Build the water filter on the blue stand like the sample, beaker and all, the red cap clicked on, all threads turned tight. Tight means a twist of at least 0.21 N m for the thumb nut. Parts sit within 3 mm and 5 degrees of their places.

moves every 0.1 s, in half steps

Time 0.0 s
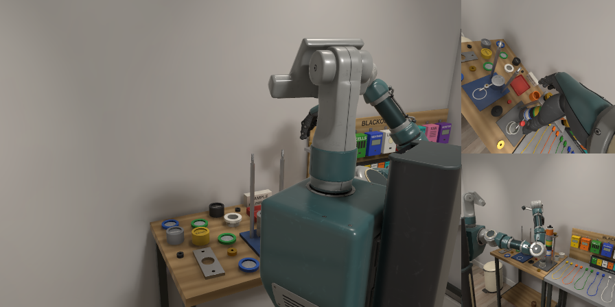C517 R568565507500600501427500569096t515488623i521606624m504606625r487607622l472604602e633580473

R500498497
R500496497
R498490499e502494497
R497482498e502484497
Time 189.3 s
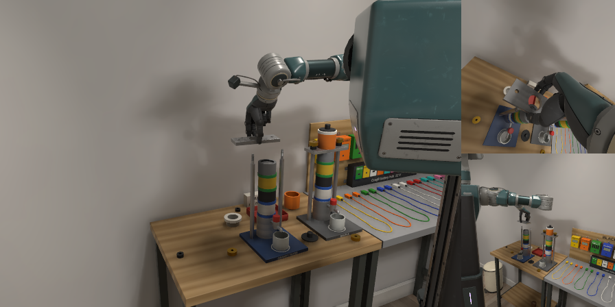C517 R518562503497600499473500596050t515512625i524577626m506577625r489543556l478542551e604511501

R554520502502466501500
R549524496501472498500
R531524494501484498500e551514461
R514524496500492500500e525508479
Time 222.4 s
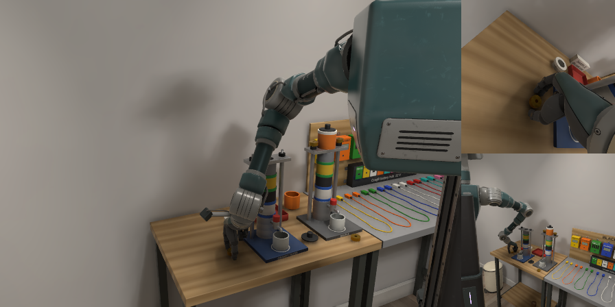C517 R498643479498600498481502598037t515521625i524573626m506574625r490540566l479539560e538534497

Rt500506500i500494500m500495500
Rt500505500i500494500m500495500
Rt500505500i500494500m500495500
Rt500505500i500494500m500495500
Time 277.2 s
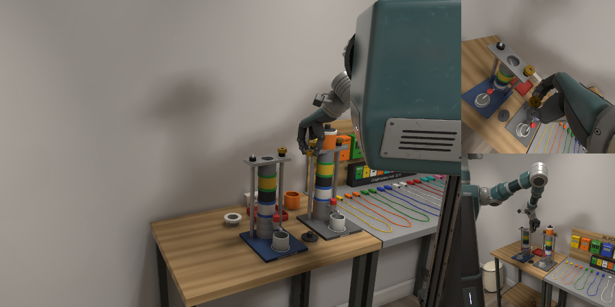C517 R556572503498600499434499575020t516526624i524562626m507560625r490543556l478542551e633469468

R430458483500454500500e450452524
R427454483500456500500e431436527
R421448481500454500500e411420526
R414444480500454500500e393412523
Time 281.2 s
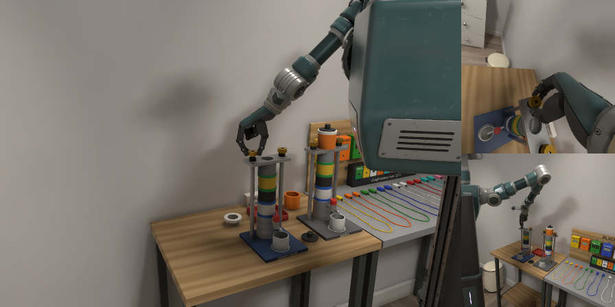C517 R514571498498600498405499533020t514526624i524562625m506560625r490543556l478542551e600469495

R504502498500604500500
R502502497500616500500
R502502497501622498500
R502502497501622498500
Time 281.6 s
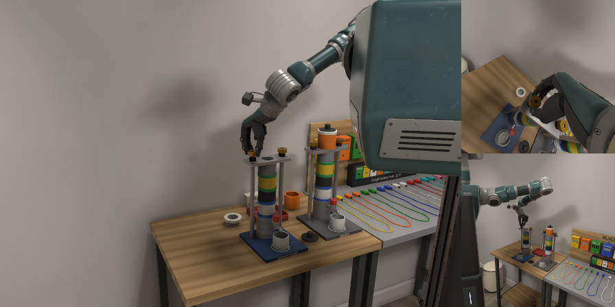C517 R514571498497600498453500589020t514527624i524562626m506560625r490543556l478542551e598487502

R504502495501622498500
R504502495500622500500
R504504495498622499500
R503502492500604497500
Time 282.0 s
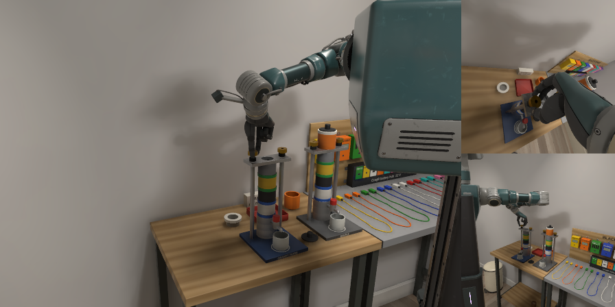C517 R515571498495600499535503594020t514526624i524562625m506560625r490543556l478542551e582508508

R502502494500574497500e452536503
R502502494501548498500
R502502494500538500500
R502502494500538500500
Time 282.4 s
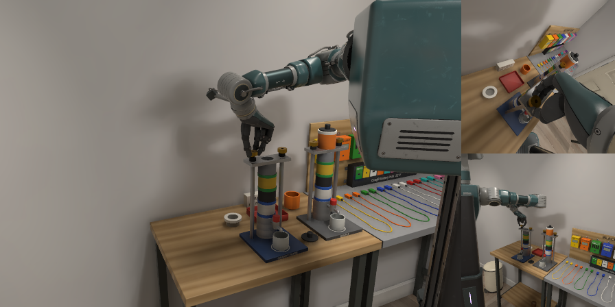C517 R515572498496600500569503572020t515527624i524562626m506560625r490543556l478542551e574512508

R502502494500538500500
R502502494500544500500
R502502494499570502500
R501502493499600502500
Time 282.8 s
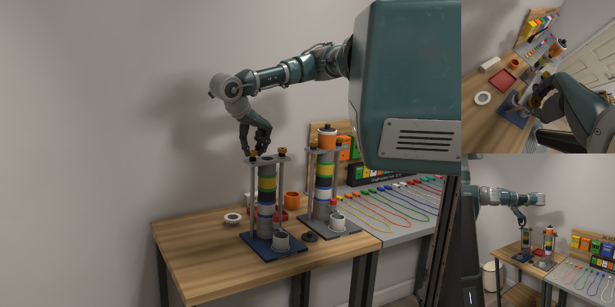C517 R515572498496600501589504544019t515527624i524562626m506560625r490543556l478542551e569509509

R501502493498616499500
R501502493498620499500e502496501
R499502494499622502500
R499502494500622503500
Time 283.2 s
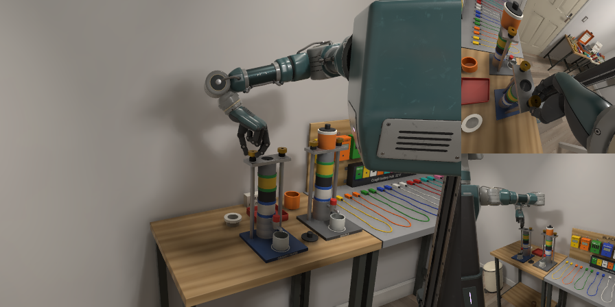C517 R515572497497600502594503466019t515527624i524562626m506560625r490543556l478542551e569508509

R499502494499622502500
R499502494499622502500
R500502497499622502500
R500502497499622502500
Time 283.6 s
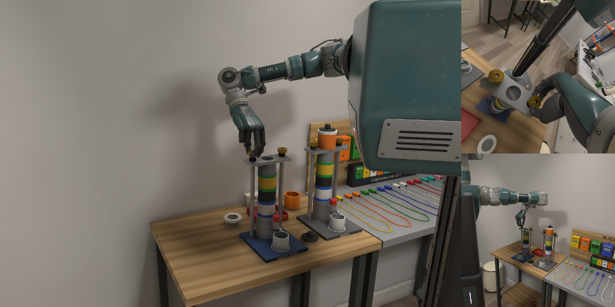C517 R514571497498600502538503407019t515526624i524562625m506560625r490543556l478542551e580506508

R500502497499624502500
R500502497502624501500t503528490m500491496
R501502498502622501500
R501502498500620503500e588464465
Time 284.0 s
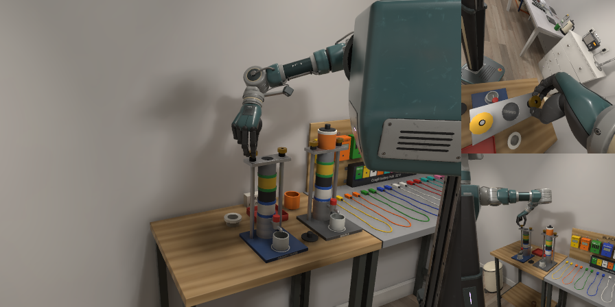C517 R514571498499600502456502410019t514526624i524561625m506560625r490543556l478542551e597500504

R500502500499608502500
R501502498499590502500
R501500498499554502500
Rt507527491i497484494
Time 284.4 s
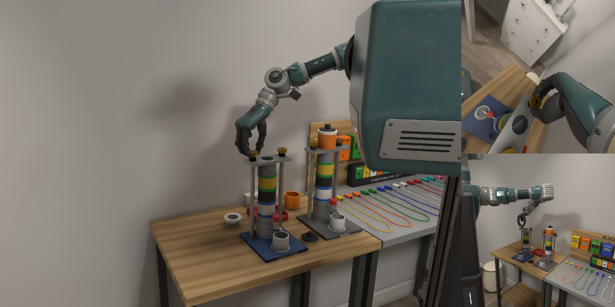C517 R514571498499600500413499451019t512527624i524561625m506561625r490543556l478542551e608494499

R500502497500506500500
hold
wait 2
Rt503514496i498491497m500495498
R501502496500498500500t500501500i500499500m500499500
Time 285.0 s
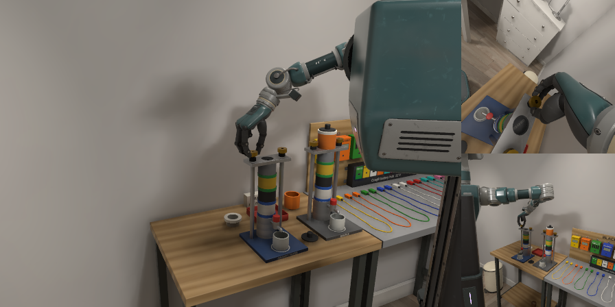C517 R514571498499600500412499453020t513526624i524562625m506561625r490543556l478542551e608493498

Rt500499500i500501500m500501500
R502502497500492500500t500499500i500502500m500502500
R502500497500466500500t500499500i500502500m500503500
R502498497502436501500t501498500i500503500m500503500
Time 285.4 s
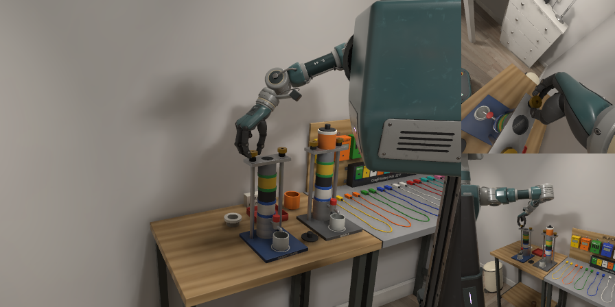C517 R514571498499600500417499445025t513524624i524564626m506563625r490543556l478542551e607494499

R502498497500408500500t501496500i500507500m500508500r500499502l500499503
R502496497501392498500t502498500m500508499r500498506
R501496496500384500500t501500500i499504500m500506500r500499505l501498506
R501496496500382500500t501502500m500501500r500499503l501499503
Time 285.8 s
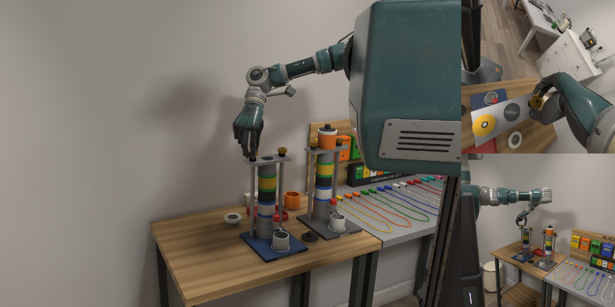C517 R514571498498600501472501404035t514521624i524571626m506572625r490541561l478540554e594501505

R502498497500382500500r500500502
R501498498501382498500r500500502l500500502
R502498497501382498500r500500502l500500503e420524514
R502498497501382498500r500500502l500500502
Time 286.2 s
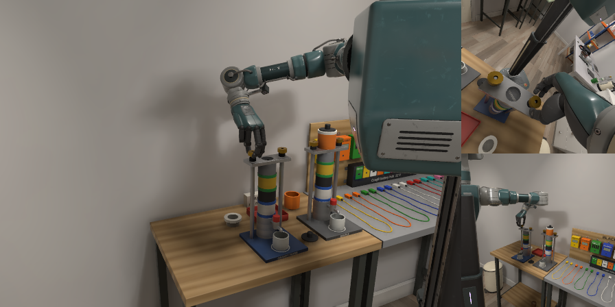C517 R514571498497600501551502414033t515523624i523571626m506571625r490541563l478540557e578507508

R503498500503382500500r500500502l500500502
R504502498503382500500
R502500497503382500500r500499501
R502500497501382498500r500499501
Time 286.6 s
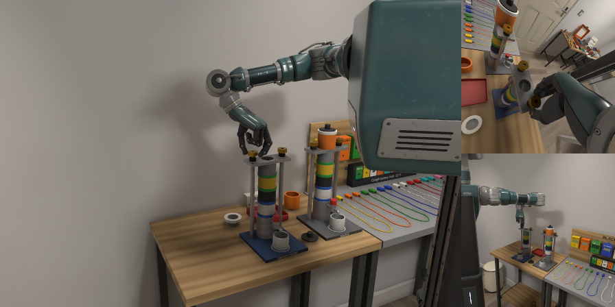C517 R515571498496600500598504479033t515523624i523571626m506571625r490541565l478539559e569509509

R501500498501382498500
R501500498501382498500
R501498498500384500500
R502500497500384500500
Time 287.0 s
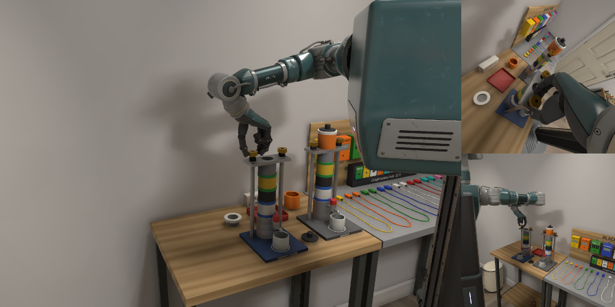C517 R515572498497600499582503557033t515523624i523571626m506571625r490540566l478540559e570508509

R501500498502384501500
R500498497502382501500
R500498497500382500500
R501498498501382498500e614472475
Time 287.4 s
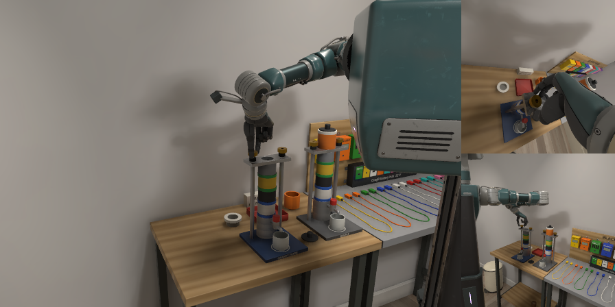C517 R514571498497600499514502599033t515523624i523571626m506571625r490540566l478540559e585505507

R501498498502382501500
R501496498502384501500e627468452
R501496498500386500500
R500498497499388502500
